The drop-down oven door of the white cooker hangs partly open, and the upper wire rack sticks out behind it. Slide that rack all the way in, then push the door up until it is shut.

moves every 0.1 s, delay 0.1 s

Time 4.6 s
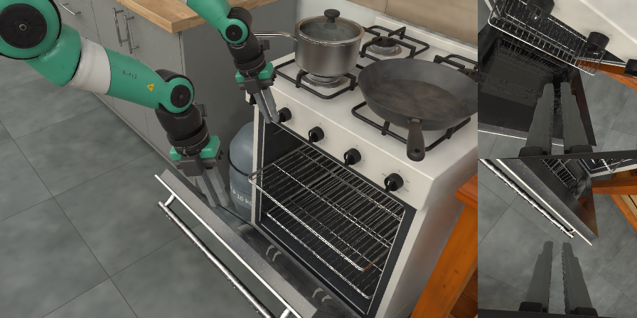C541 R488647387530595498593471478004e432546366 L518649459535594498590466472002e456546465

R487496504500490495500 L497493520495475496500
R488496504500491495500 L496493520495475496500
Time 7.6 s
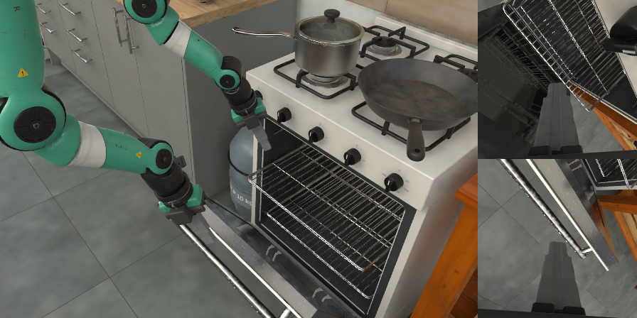C541 R482679389537593502593463492000e427577360 L517679468540592506591460510000e451577464

R500529500e500530500 L500529500e499530500
R500530500e500530500 L500530500e500530500
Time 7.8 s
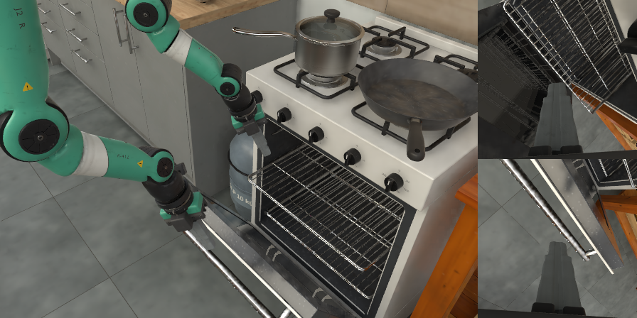C541 R482683389537593502593463492000e427582360 L517684468540592506591460510000e451582464

R499530500e499530500 L500530500e500530500
R500531500e500530500 L500531500e501530500
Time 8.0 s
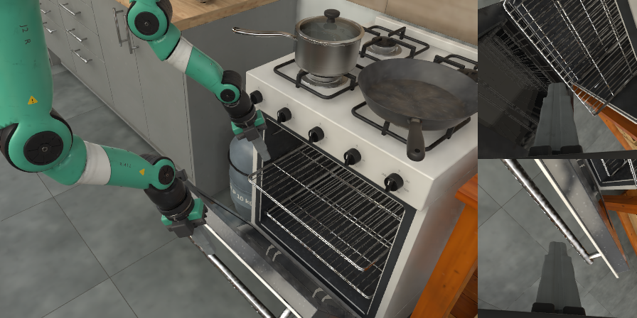C541 R482688389537593502593463492000e427586360 L517688468540592506591460510000e451587464

R500530501e500530500 L500530500e500530500
R500529500e499530500 L500529500e499530500
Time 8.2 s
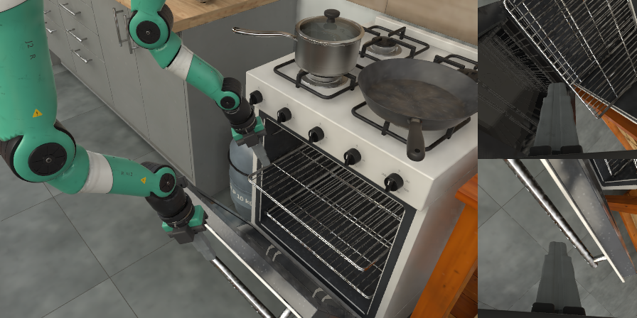C541 R482692389537593502593463492000e427591360 L517693468540592506591460510000e451591464

R500530500e500530500 L500530500e500530500
R500529500e499530500 L500529500e499530500
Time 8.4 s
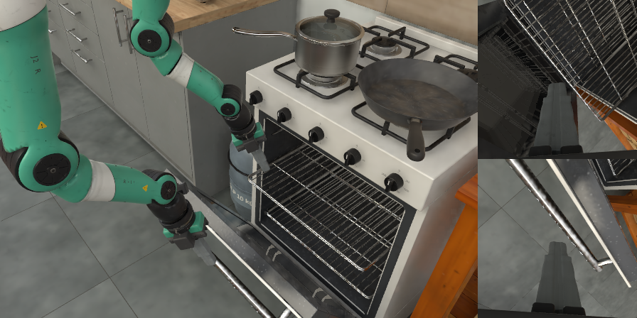C541 R482697389537593502593463492000e427596360 L517697468540592506591460510000e451596464

R500530500e500530500 L500530500e500530500
R500531500e500530500 L500530500e500530500
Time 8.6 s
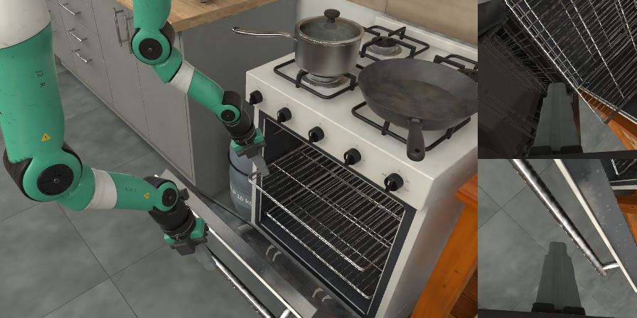C541 R482702389537593502593463492000e427600360 L517702468540592506591460510000e451600464

R500530500e499530500 L500530500e499530500
R500530500e499530500 L500530500e499530500
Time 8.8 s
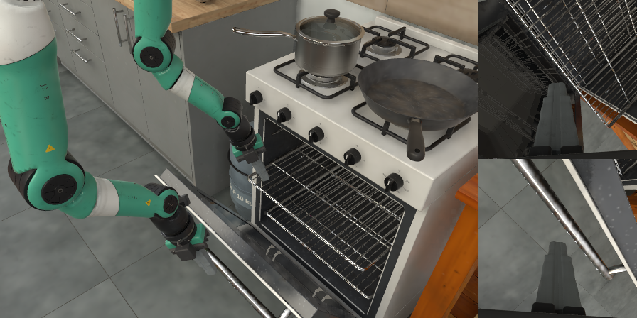C541 R482706389537593502593463492000e427605360 L517707468540592506591460510000e451605464

R500529500e499530499 L500529500e499530500
R500531500e500530500 L500531500e500530500
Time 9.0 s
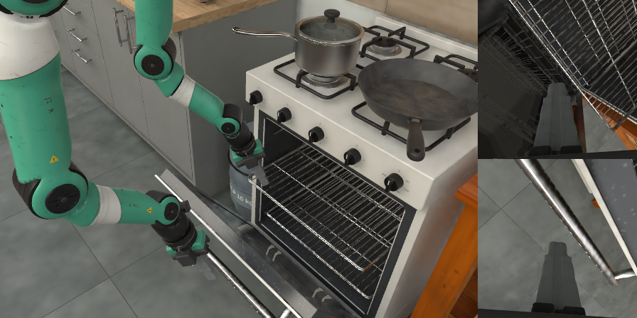C541 R482711389537593502593463492000e427610360 L517711468540592506591460510000e451610464

R500530500e500530500 L500530500e500530500
R500530500e500530500 L500531500e501530500
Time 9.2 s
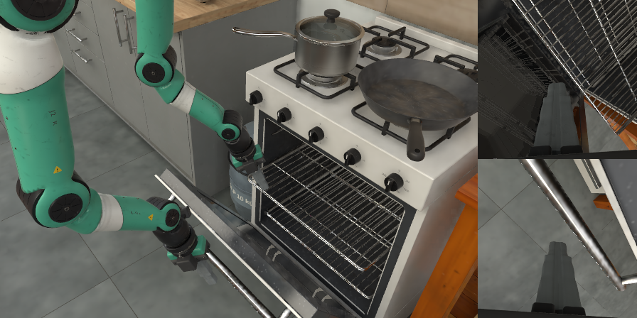C541 R482716389537593502593463492000e427614360 L517716468540592506591460510000e451614464

R500530500e500529500 L500530500e500530500
R500529500e499529500 L499529500e499529500
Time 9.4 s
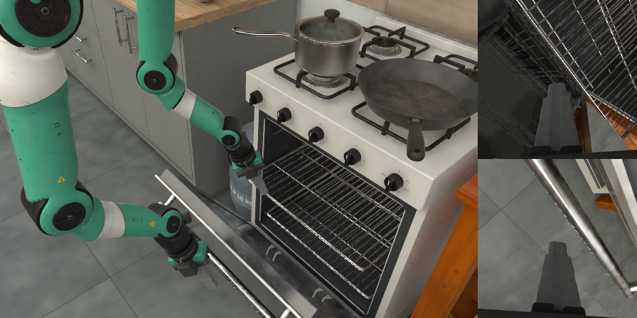C541 R482720389537593502593463492000e427619360 L517721468540592506591460510000e451619464

R500529500e500529500 L500529500e499529500
R500529500e500529500 L500529500e500529500
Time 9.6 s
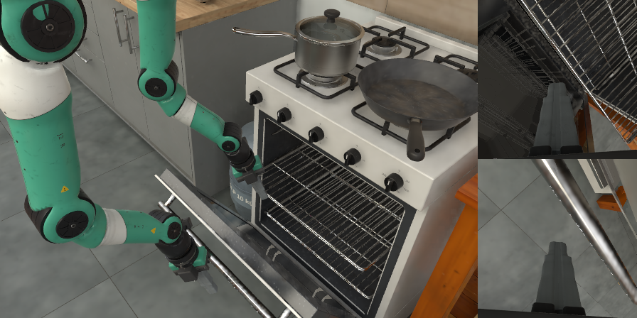C541 R482725389537593502593463492000e427623360 L517725468540592506591460510000e451624464

R500529500e499529500 L500529500e500529500
R500528500e499529499 L500528500e499529500
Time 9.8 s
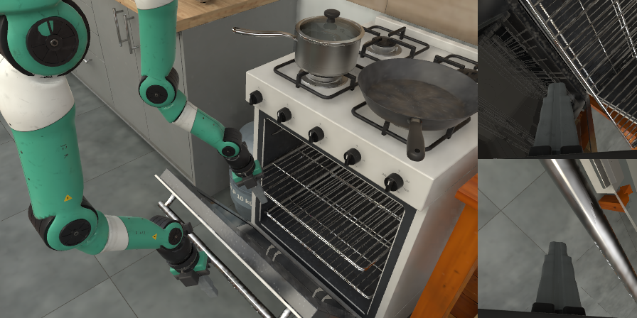C541 R482729389537593502593463492000e427628360 L517730468540592506591460510000e451628464

R500525500e497529498 L500525500e496529500
R500522500e496527496 L500521500e494527500
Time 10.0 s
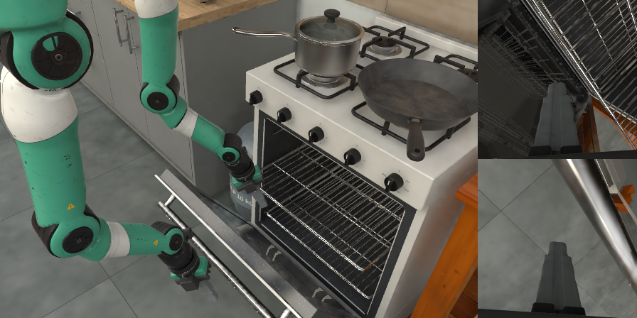C541 R482734389537593502593463492000e427632360 L517734468540592506591460510000e451633464

R500517500e496521497 L500517500e495522500
R500513500e498515498 L500512500e498515500
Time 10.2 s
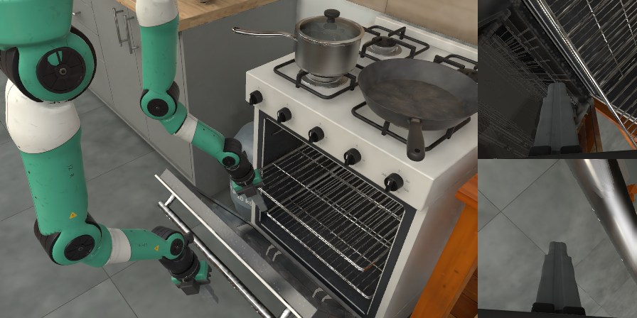C541 R482737389537593502593463492000e426637360 L517738468540592506591460510000e450637464

L500508500
hold
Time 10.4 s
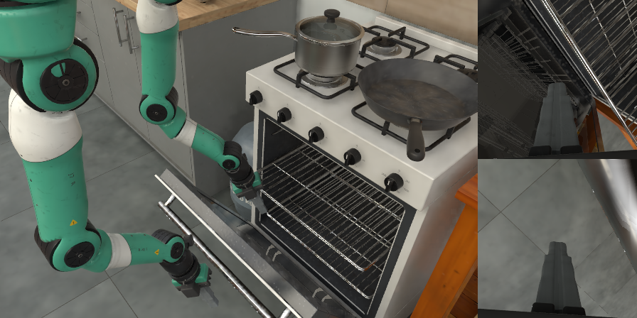C541 R482739389537593502593463492000e426640359 L517740468540592506591460510000e449640464

hold
hold
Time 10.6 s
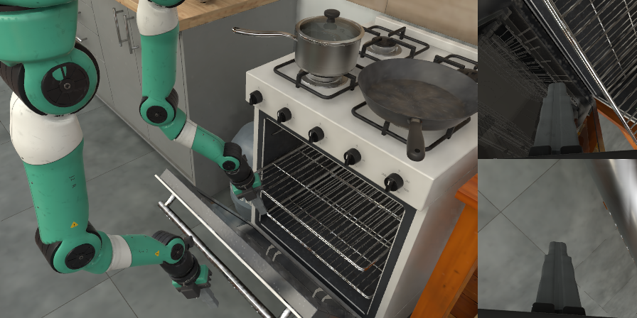C541 R482740389537593502593463492000e426641359 L517741468540592506591460510000e449641464

hold
L511501512499496500500
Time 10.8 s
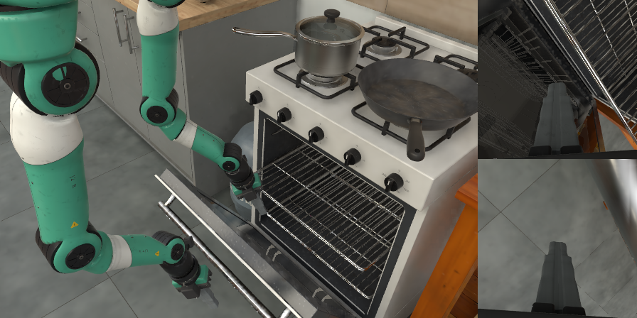C541 R482740389537593502593463492000e426641359 L517741468540592506591460510000e449641464

L522502525499493499500
L532502534500492497500
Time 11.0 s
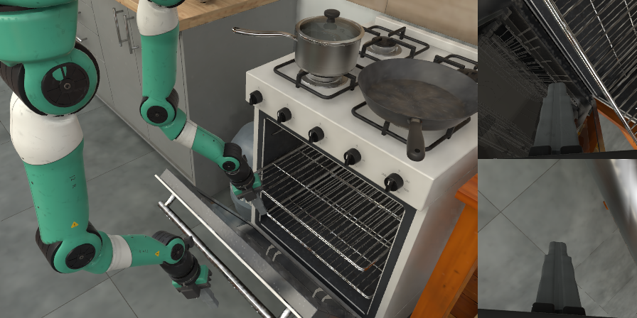C541 R482740389537593502593463492000e426641359 L517741468540592506591460511000e450641464

L536502536503493496500
L538501537506494495500
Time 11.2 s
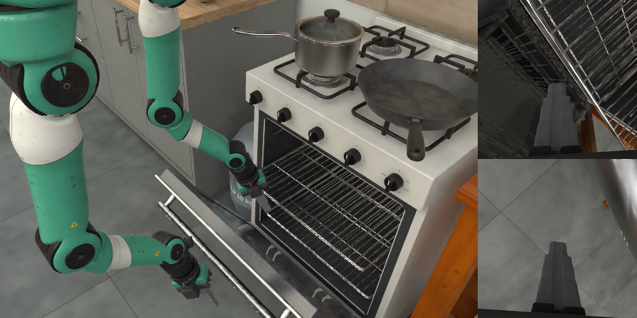C541 R482740389537593502593463492000e426641359 L522741473540591507590459515000e454641463

L541500538509495494500
L542499537509495494500
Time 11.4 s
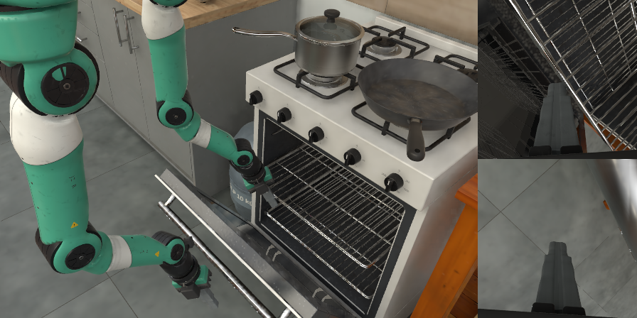C541 R482740388537593502593463492000e426641359 L527742478542590510588457517000e460642464

L539499534508496494500
L533499529507496495500
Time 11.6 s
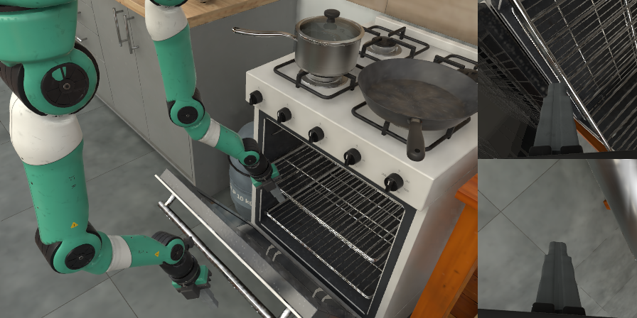C541 R482740389537593502593463492000e426641359 L534742484545588515587453517000e467642465

L526499523505497496500
L517499515
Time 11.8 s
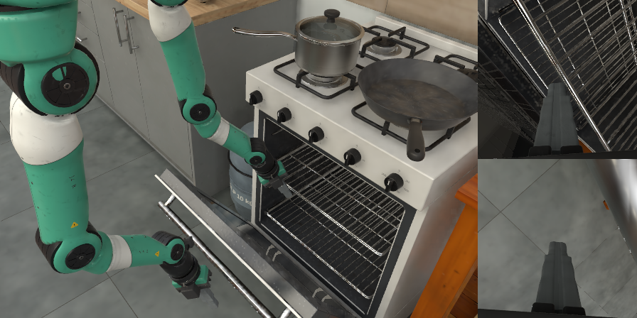C541 R482740389537593502593463492000e426641359 L540742489547586520585450517000e473641467

hold
hold
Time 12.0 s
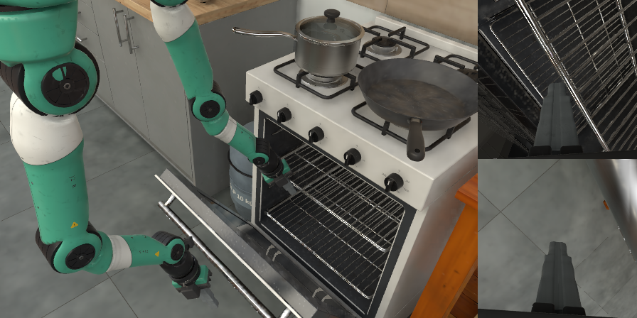C541 R482740389537593502593463492000e426641359 L543742491548585522584448517000e478640468

hold
hold
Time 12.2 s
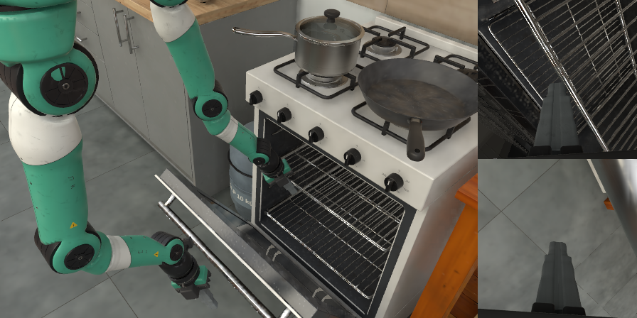C541 R482741388537593502593463492000e426641359 L543742491548585522584448517000e479639469

hold
L482497505501499503500
L459495507500498506500
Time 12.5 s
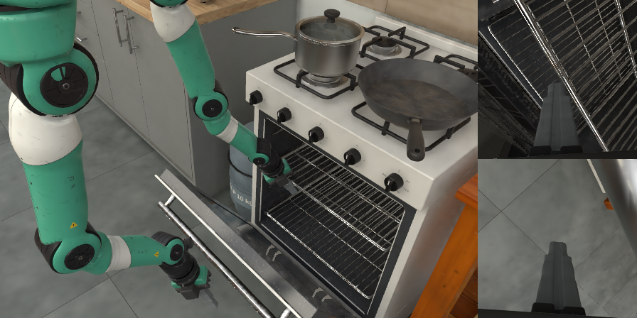C541 R482741388537593502593463492000e426641359 L543742492548585523584448517000e479640469

L437491513500497509500
L423489516500496511500
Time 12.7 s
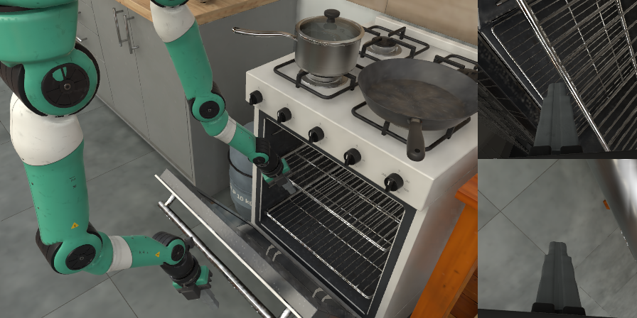C541 R483740388537593502593463492000e426641359 L540741493546585524584449518000e474641468

L423486520501496511500
L426483526503495511500
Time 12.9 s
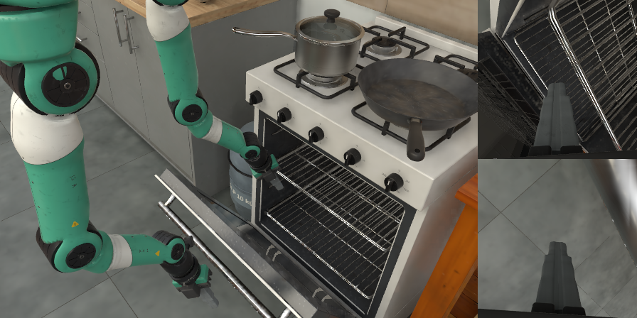C541 R482741389537593502593464492000e426641359 L529740495541588524587454519000e464642465

L428481534504495511500
R500500501 L429480539505495512500
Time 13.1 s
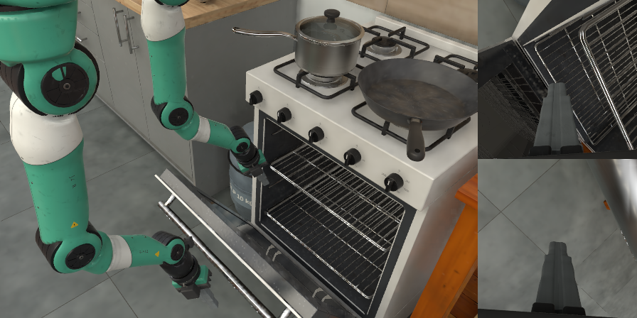C541 R482741389537593502593463492000e426641359 L518737499536590526589459521000e456641461

R507495508502498498500 L433479544505495512500
R515488518505496496500 L436478548506495512500
